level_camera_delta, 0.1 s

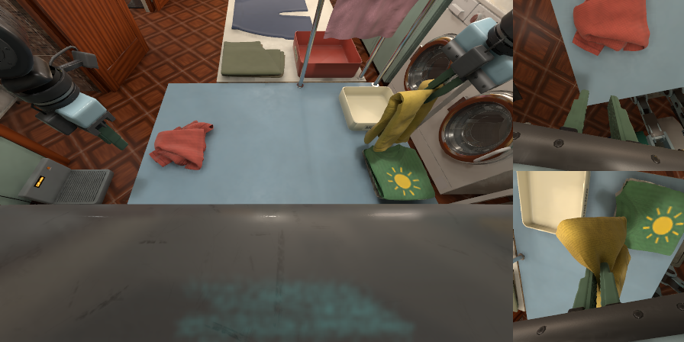R 393 270 333, -8 98 19, 41 21 -89, 7. L -325 317 238, 0 100 1, 90 0 -43, 28. Base. Head 0 63. Camera 1319, 0 89 45, 100 0 0

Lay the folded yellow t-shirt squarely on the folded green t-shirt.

R518501496504517501497 L500500500 B500500500
